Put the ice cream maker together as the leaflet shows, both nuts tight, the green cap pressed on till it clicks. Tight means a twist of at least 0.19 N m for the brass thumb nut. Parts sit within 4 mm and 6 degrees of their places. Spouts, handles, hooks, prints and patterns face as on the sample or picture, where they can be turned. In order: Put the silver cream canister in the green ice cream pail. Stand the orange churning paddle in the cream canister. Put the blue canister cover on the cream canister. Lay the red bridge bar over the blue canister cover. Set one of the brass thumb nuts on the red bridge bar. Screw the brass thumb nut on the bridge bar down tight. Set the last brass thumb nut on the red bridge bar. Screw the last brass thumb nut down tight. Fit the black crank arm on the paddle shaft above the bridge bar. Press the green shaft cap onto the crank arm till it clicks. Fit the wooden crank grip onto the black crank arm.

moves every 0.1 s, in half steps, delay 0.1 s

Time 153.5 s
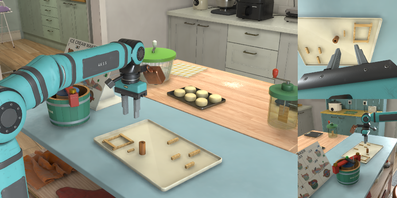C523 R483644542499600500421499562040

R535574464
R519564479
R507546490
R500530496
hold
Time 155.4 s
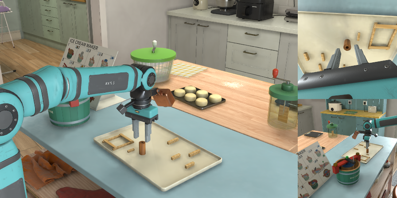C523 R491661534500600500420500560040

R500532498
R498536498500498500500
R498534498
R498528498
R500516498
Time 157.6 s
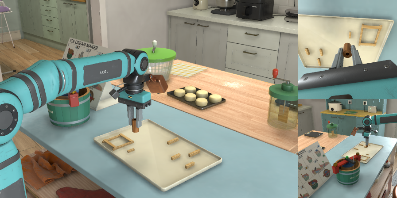C523 R483647540500600500419500559022

R407418568
R403426571
R401430571
R399436573
R399440575
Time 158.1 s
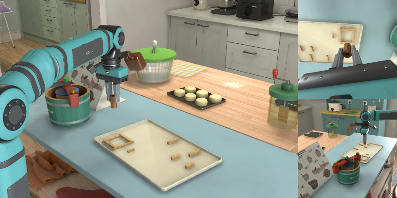C523 R463630555500600500419501559022

R396444577
R394448577
R394450579
R394454579
R394456579
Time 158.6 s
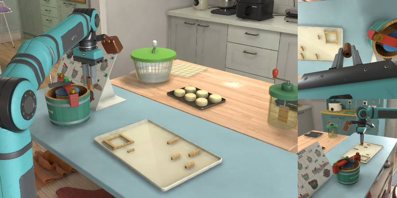C523 R440619572500600500419501559022

R392460579
R390464579
R390468581
R390472581
R392476579
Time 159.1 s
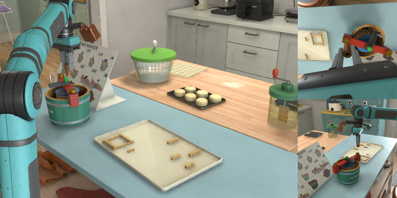C523 R417611590500600500419500559022

R399486573
R409498566
R432514549
R454526533
R477526514
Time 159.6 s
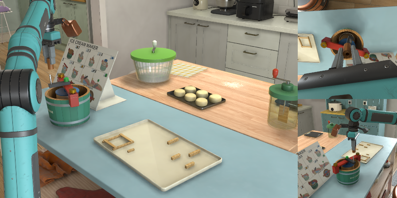C523 R397611605500600500419500559022

R492520503
R500510498
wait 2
R500498498
R500498498500502500500
hold
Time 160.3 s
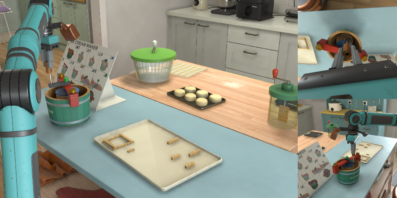C523 R395614606500600500419500559022

hold
R504504496498500500500
R506510498
R506516498498500502500
R504518498
R502524496
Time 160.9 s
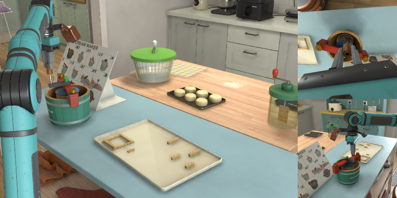C523 R396616607500600499420501560022

R500530496
R500532498
R500532498
R500528498
R500524496
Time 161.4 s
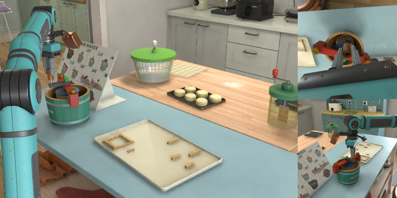C523 R396623607499600498420500560022

R500514496
hold
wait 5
R502496496
hold
hold
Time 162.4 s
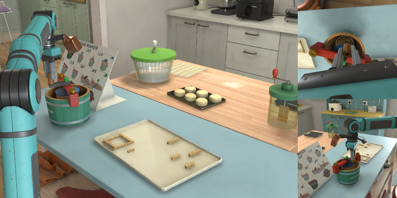C523 R396627607499600499420500560022

hold
hold
R500498496500500500515
hold
hold
R500496498
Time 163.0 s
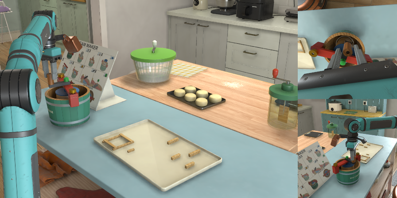C523 R396627606499600498420500560037

R500486498
R500470498
R500444498500500500533
R500420498
R500400498
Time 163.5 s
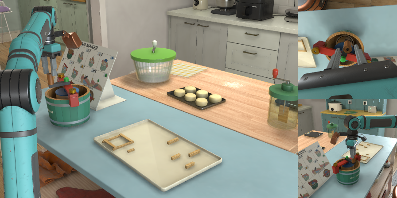C523 R396621607499600498420500560050

R500392496
R500400496
R500418496
R502446496
hold
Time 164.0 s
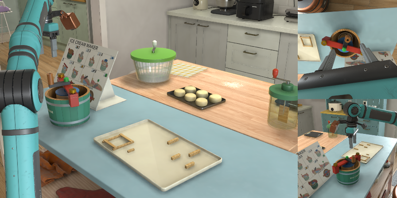C523 R396601607499600499420500560070

hold
R500496496
hold
hold
hold
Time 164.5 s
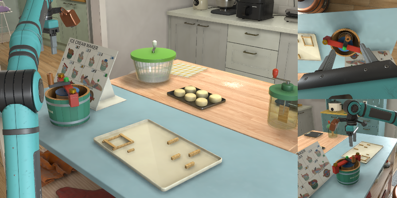C523 R396599607499600498420500560070

hold
hold
hold
hold
hold
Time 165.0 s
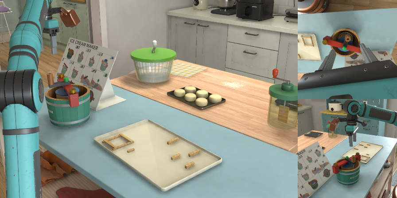C523 R396599607499600498420500560070

done
